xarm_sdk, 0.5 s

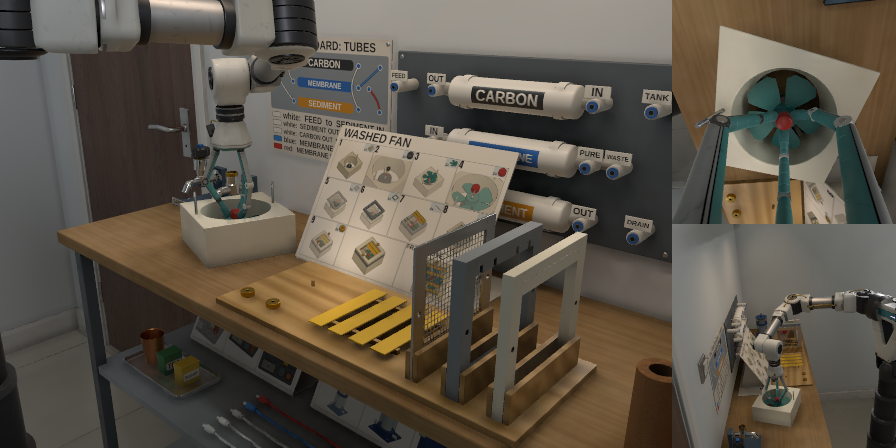R 552 -186 80, 0 0 -100, 58 -81 0, 22, tips 0 -17 199, 16 9 199, -15 9 199. Base. Camera -600 -951 513, 86 39 -32, 41 -91 -1
arm.set_servo_cartesian([551.5, -186.2, 80.2, -179.9, -0.1, 35.7])
arm.set_gripper_position(107)
arm.move_thumb(0.0, -16.7, 198.9)
arm.move_index(15.7, 8.8, 199.3)
arm.move_middle(-15.0, 9.0, 199.0)
base.move(0.0, 0.0, 0.0)

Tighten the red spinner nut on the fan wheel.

arm.set_servo_cartesian([550.7, -186.3, 80.8, -180.1, 0.3, -36.1])
arm.set_gripper_position(36)
arm.move_thumb(0.0, -5.8, 195.9)
arm.move_index(0.8, 1.8, 194.3)
arm.move_middle(-2.9, 0.1, 194.0)
